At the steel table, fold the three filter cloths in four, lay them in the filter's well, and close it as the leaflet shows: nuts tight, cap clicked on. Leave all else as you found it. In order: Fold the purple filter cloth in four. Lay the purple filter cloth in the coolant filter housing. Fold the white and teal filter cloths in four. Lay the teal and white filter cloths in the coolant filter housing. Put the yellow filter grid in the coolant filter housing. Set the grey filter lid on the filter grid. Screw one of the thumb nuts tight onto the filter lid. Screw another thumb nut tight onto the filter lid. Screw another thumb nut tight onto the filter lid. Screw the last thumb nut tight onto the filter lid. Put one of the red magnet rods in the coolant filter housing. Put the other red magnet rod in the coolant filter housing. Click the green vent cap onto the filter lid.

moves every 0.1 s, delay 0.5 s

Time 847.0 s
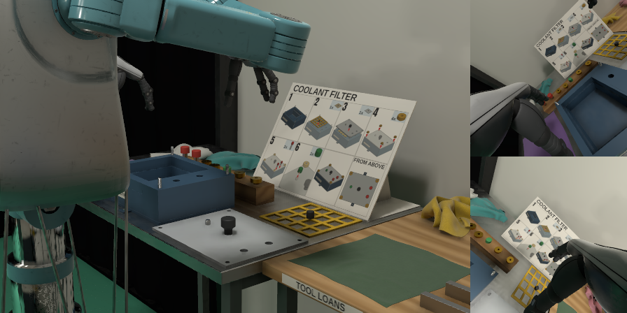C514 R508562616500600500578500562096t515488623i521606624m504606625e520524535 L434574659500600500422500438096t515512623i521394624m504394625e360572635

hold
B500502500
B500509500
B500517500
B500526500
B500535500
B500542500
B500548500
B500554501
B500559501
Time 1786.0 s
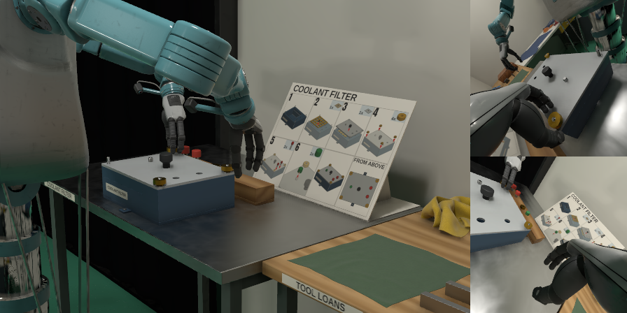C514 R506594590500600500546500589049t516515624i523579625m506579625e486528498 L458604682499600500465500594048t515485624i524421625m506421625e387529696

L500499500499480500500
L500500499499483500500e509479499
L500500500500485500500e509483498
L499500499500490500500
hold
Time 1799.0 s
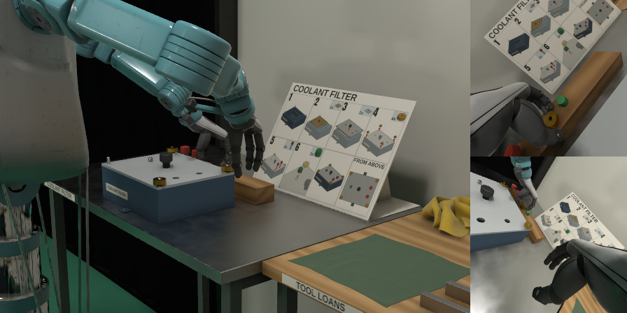C514 R506594590500600500546500589049t516515624i523579625m506579625e486528498 L486616678499600500412500453042t515482624i524425626m506425625e403530683

Lt502481494i498510497m499509496
Lt502480494i498510497m499510496
Lt501483495
Lt501487497i499508498m500507498
hold
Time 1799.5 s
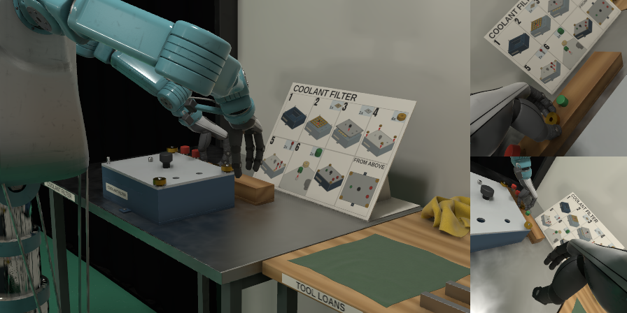C514 R506594590500600500546500589049t516515624i523579625m506579625e486528498 L486616678499600500412500453024t515474625i524435626m507434626e403530683

hold
L500497500t500487496i499507498
L500494500t500488497m500506498
L500492500t500489497i499506498
L500491500
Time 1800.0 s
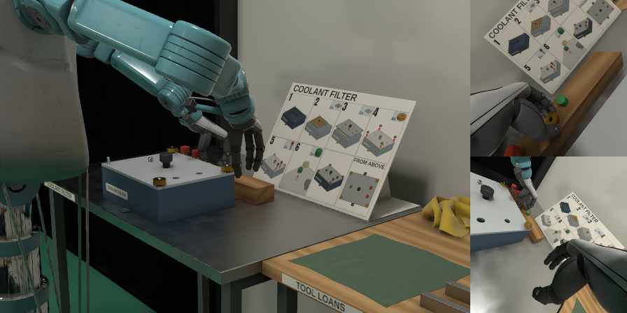C514 R506594590500600500546500589049t516515624i523579625m506579625e486528498 L486616678499600500412500453021t515472624i524436625m506435625e403531683

L500488500500497500500t501489497
L500485500500495500500i499505499
L499482500500494500500t501486497i499506499
L498481500500494500500t502484496i499507498m500508497
L498482500500494500500t502483495i498509497e502487503
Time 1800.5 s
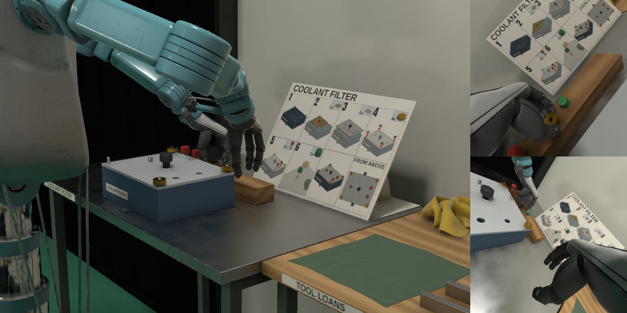C514 R506594590500600500546500589049t516515624i523579625m506579625e486528498 L486614678499600500412500453022t515473624i524437625m506435626e403529684

L497483499500493500500
L495485498500492500500t502485496i498507498
L493487497500491500500i499507498
L490489496500491501500
L487489495500491501500t501485496
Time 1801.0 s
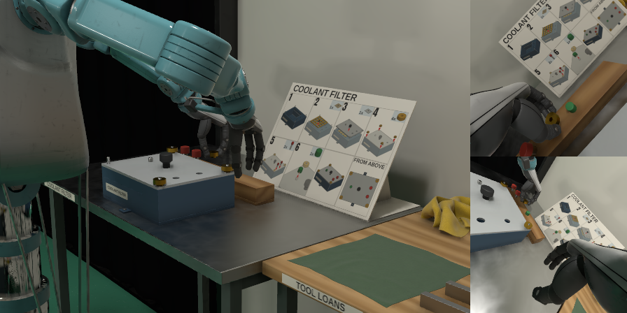C514 R506594590500600500546500589049t516515624i523579625m506579625e486528498 L485605678500600500416500445022t515473624i524437626m506435626e402525686

L485491494500491500500
L483493493500491500500
L480496492500490500500
L476497491500489501500e496497504
L471498490500489501500e495497505
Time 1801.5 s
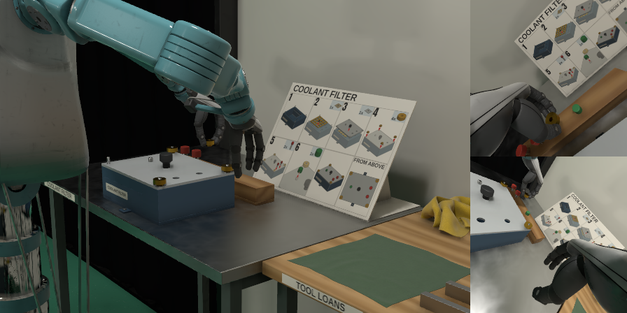C514 R506594590500600500546500589049t516515624i523579625m506579625e486528498 L483598677500600500424500435022t515472624i524437626m506435625e402520688

L468498489500489501500e493500506
L465498488500489500500e492503506
L464498488500490500500e493502505
L463499487500490501500e494503504
L463500487500489501500e494507503
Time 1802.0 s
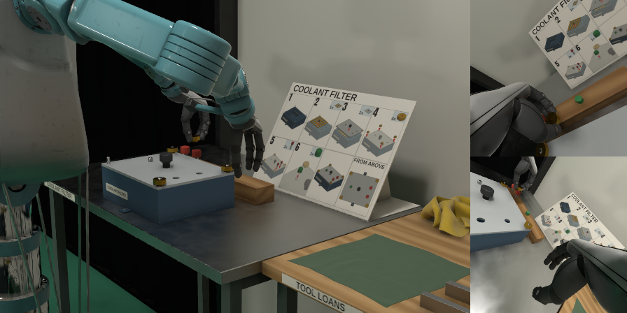C514 R506594590500600500546500589049t516515624i523579625m506579625e486528498 L472594673500600500439500421022t515472624i524437626m506435625e399519690

L466500487500489501500e496508501
L469500488500489501500e498508499
L472500489500489501500e499509498
L475501489500489501500e500510497
L477501490500489501500e501510497
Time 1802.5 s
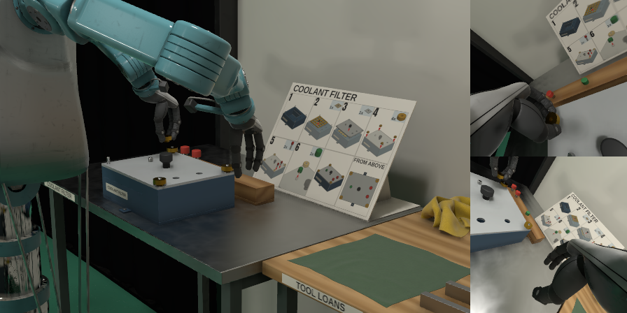C514 R506594590500600500546500589049t516515624i523579625m506579625e486528498 L456593667501600500453500412022t515472624i524437626m506435625e395519694

L478502490500489501500
L478502490500490501500
L479502491500490500500e503506495
L481503491500489500500e506500495
L482504491500489500500e508498494
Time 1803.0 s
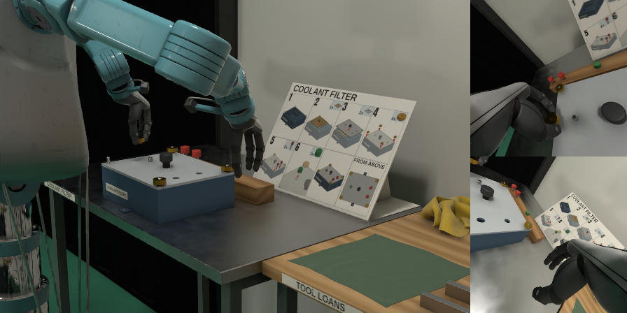C514 R506594590500600500546500589049t516515624i523579625m506579625e486527498 L438593660500600500474500403022t515472624i524437626m506435625e394524693

L483504492500489501500e508498494
L485503493500490501500e508498494
L491501496500494500500e505499496
L497500498500498500500t500490498i499505499m500506498
hold
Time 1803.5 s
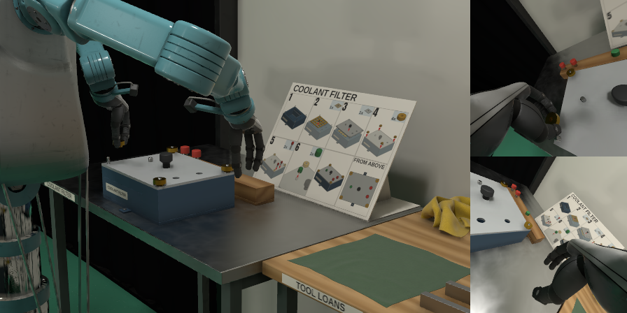C514 R506594590500600500546500589049t516515624i523579625m506579625e486528498 L426594655500600500494500400022t515472624i524437626m506435625e395528691

hold
L501503501m500505498
L501505501
L501506502t501490498
L500506501t501491498
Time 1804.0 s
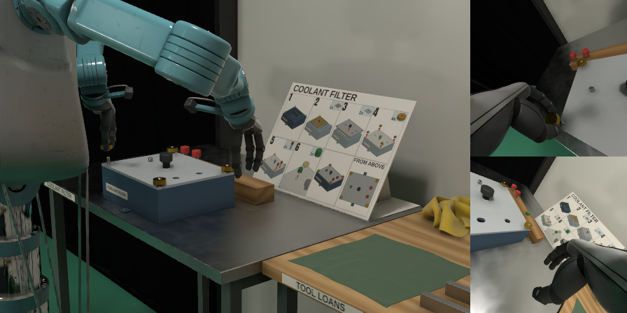C514 R506594590500600500546500589049t516515624i523579625m506579625e486528498 L420596652500600500508500400022t515473624i524437626m506435626e398528689

L500505501i499504499
L500503500
L500502500
hold
L500500500
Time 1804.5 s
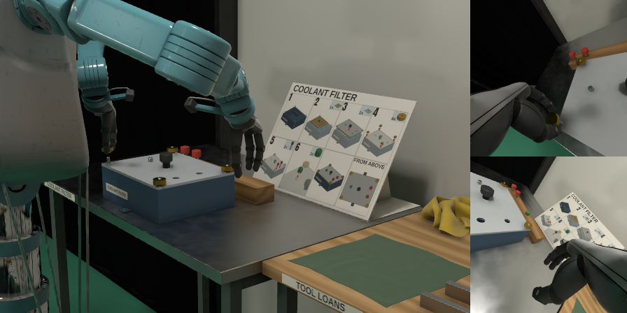C514 R506594590500600500546500589049t516515624i523579625m506579625e486528498 L421597652500600500508500400022t515473625i524437626m507435625e398528689

hold
hold
hold
L501500500
L501501500
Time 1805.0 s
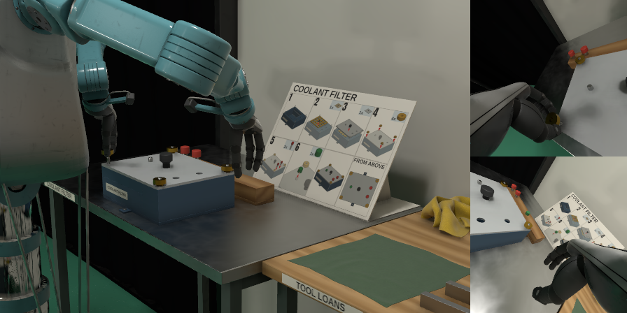C514 R506594590500600500546500589049t516515624i523579625m506579625e486528498 L421599652500600500508500400022t515473625i524437626m507435625e397529689

L501502500
L500503500
hold
L499502500
L500502500
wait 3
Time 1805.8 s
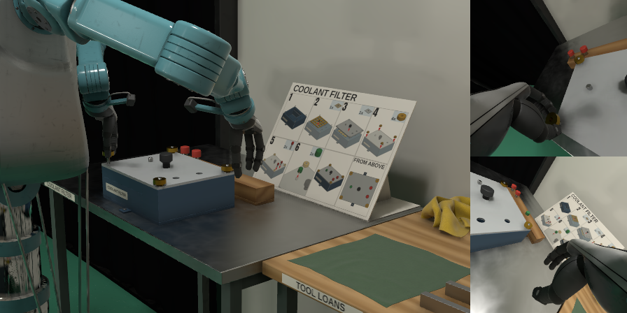C514 R506594590500600500546500589049t516515624i523579625m506579625e486528498 L421600652500600500508500400022t515473625i524437626m507435625e397530689

L500501500
L500502500
L500503500
L500503500
L500504500
L500504500
L500503500
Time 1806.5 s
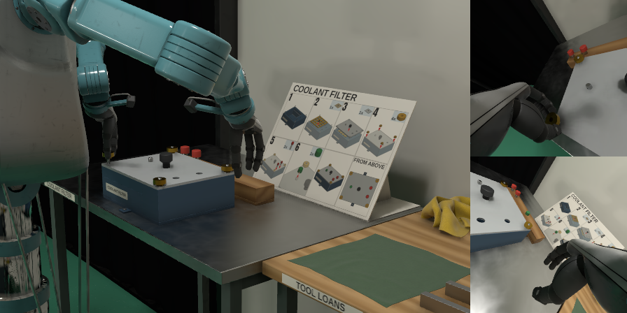C514 R506594590500600500546500589049t516515624i523579625m506579625e486528498 L421601652500600500508500400022t515473625i524437626m507435625e397530689

L500502500
L500502500
L500502499
L500501499t502490497i499505498
hold
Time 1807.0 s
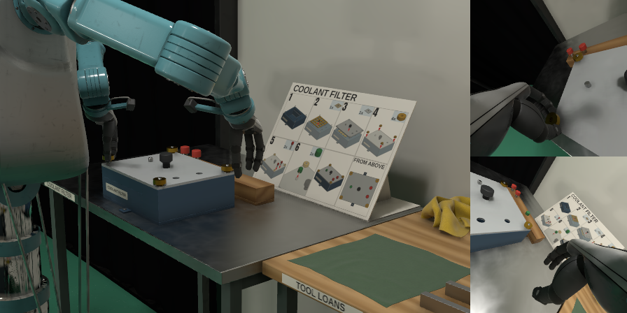C514 R506594590500600500546500589049t516515624i523579625m506579625e486528498 L421602652500600500508500400022t515473625i524437626m507435625e397531688

Lt502488497i499506498m500506498
L500501500t502484496i499508498m499509497
L500501500500501500500t503479494i498511497m499511496
L500501500500508500500
L500501500500515500500t502480494e502490502
L500501500500519500500t502482495m500510496
L500501499500520500500t501482495i499510497m500509497
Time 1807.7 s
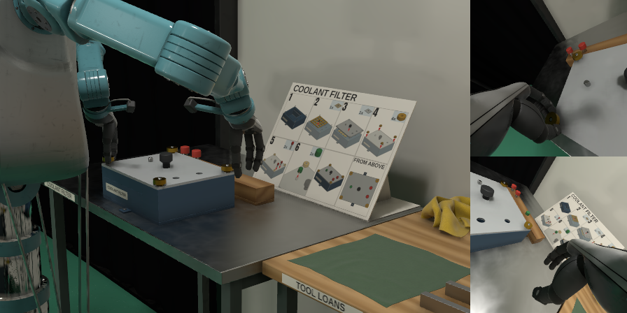C514 R506594590500600500546500589049t516515624i523579625m506579625e486528498 L421604652500600500508500400022t515473624i524436625m507434625e397532688

L500501500500520500500t500485496i499509497m500507497
L500501500499520500500t500484495m500508497
L500501500499520500500
L500501500500520500500t500484496e490497509
L500500500500519500500t500483495e483504511
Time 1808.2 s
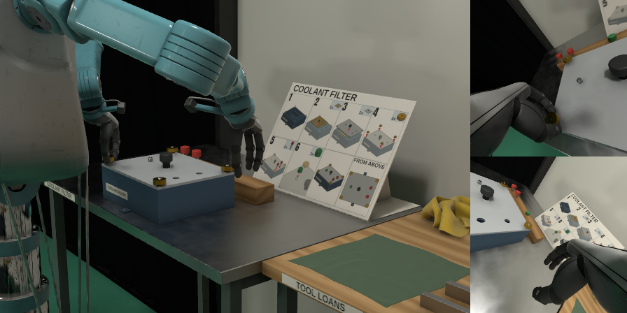C514 R506594590500600500546500589049t516515624i523579625m506579625e486527498 L421604652500600501485501401021t516472624i524437626m506435625e398528689

L500501500500519500500e482503512
L500501500500520500500e481502512
L500500500500520500500e477503513
L500501500500520500500e474504513
L500501500500520500500e472504513
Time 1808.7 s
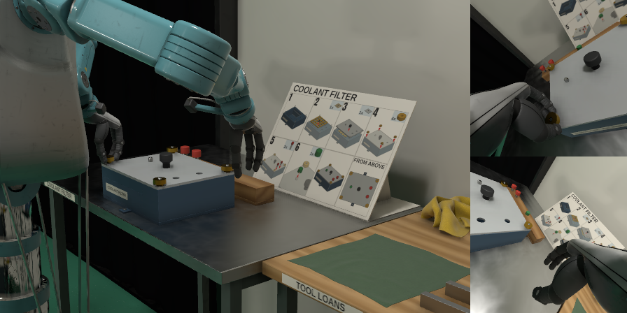C514 R506594590500600500546500589049t516515624i523579625m506579625e486528498 L421604652500600500451500413021t516473624i524437625m506435625e395524693

L500500500500519500500t500484496e470504513
L500500500499519500500t500482495e469503511
L500501500499519500500e469502510
L500500501500520500500t500487497i499506499m501506498e471501508
L500500501500520500500t500486496i499507498
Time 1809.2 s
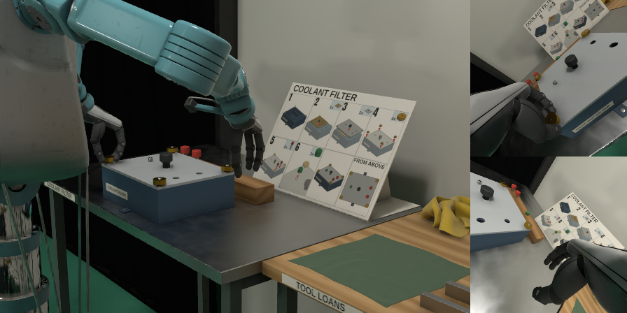C514 R506594590500600500546500589049t516515624i523579625m506579625e486527498 L421604652500600501423500436021t516473624i524437625m506435625e384526699

L500501501500519500500t500484496m500507497e477496507
L500501500499519500500t500483495i498508497m500508497
L500500500499519500500e483493505
L500500501500520500500
L500500501500518499500t500487497i499506499m500505498
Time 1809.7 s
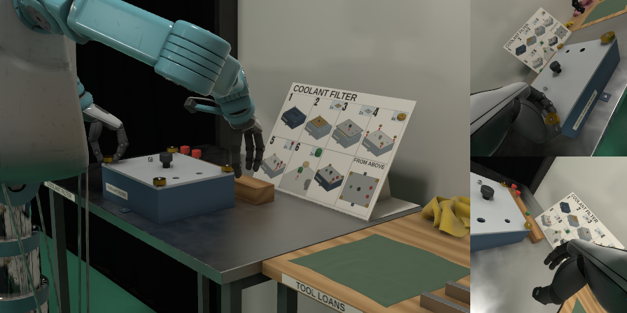C514 R506594590500600500546500589049t516515624i523579625m506579625e486528498 L421604652499600500407499464021t515473624i524437625m506435625e368527704

L500500501500511499500t500485496i499507498m500506498
L500500501500504500500t500483495i499508498m500507497
Lt500482495i499509497m499508497
Lt500484496i499508498
L500500500500501500500t500488497i499506498m500506498e497502500
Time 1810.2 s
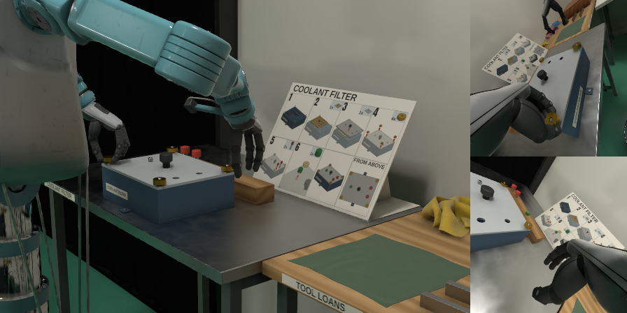C514 R506594590500600500546500589049t516515624i523579625m506579625e486528498 L421604652499600500400499503022t515473624i524437625m507435625e359523707

L501500500500507500500t500486497i498507498e495500500
L500501500500514500500t500488497i498506498e494496501
L500501500500518500500t500487497e496493502
L500501500500519500500t500485496e500491502
L500500500500519500500t500484496i499507498m499507498e503489502
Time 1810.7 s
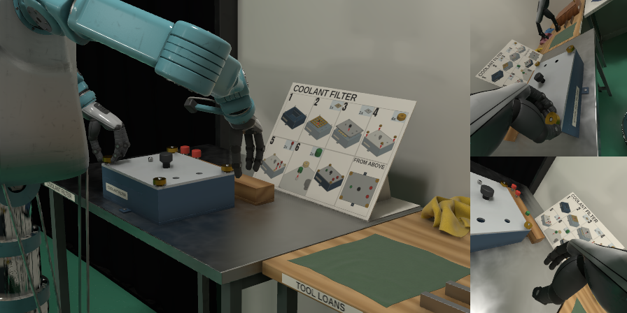C514 R506594589500600500546500589049t516515624i523579625m506579625e486528498 L421604652500600500400500510021t515473624i525437625m506435625e358521707

L500500500500519501500t500483495i499508498m499507497e507488501
L500501500499519501500
L501501500499518500500
L501500500500518500500
L501500500500518500500
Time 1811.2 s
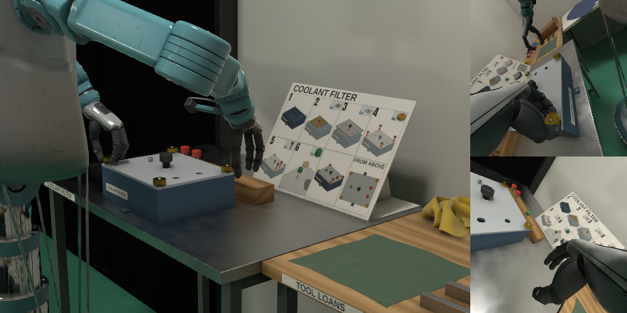C514 R506594590500600500546500589049t516515624i523579625m506579625e486528498 L420604652500600501407500537022t515473625i524437625m507435625e356519708

L501500500500515500500e527479493
L501500500500511500500e517487495
L500501500500509501500e513491496
L500500500500508501500e509494497
L501501501501509500500e504498498
